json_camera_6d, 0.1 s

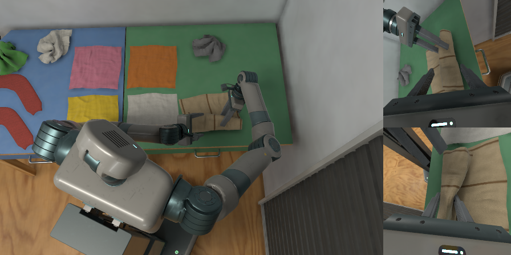R 149 -37 1600, -35 65 68, -1 -72 69, 44. L 41 -13 1535, 50 -16 85, 1 98 18, 85. Base. Camera 2357, 1 -34 -94
{"right": {"position": [0.149, -0.037, 1.600], "rotation": [-0.938, -0.232, -0.256, -0.010, -0.722, 0.692], "gripper": 0.044}, "left": {"position": [0.041, -0.013, 1.535], "rotation": [0.868, 0.083, -0.490, 0.009, 0.983, 0.181], "gripper": 0.085}, "base": [0.000, 0.000, 0.000]}

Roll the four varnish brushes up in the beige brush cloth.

{"right": {"position": [0.150, -0.040, 1.598], "rotation": [-0.939, -0.232, -0.255, -0.010, -0.723, 0.691], "gripper": 0.046}, "left": {"position": [0.039, -0.020, 1.537], "rotation": [0.869, 0.021, -0.494, 0.008, 0.998, 0.057], "gripper": 0.085}, "base": [0.000, 0.000, 0.000]}
